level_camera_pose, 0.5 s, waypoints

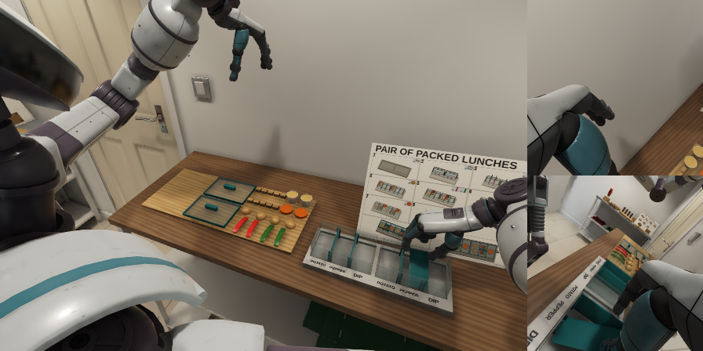R 380 626 527, -15 98 12, -91 -18 37, 26, tips 21 25 153, 22 89 155, 9 55 93. L -50 228 889, 0 100 0, -66 0 -75, 119, tips 22 14 152, 30 -130 154, 6 -130 154. Base. Camera 716, -3 57 82, 100 6 0
R595657382485598512409482537026t500500500i500500500m500500500 L488557472500600500434500425119t500500500i500500500m500500500 B500500500

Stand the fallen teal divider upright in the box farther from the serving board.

R596658382499600505406497534018t500505499i500493499
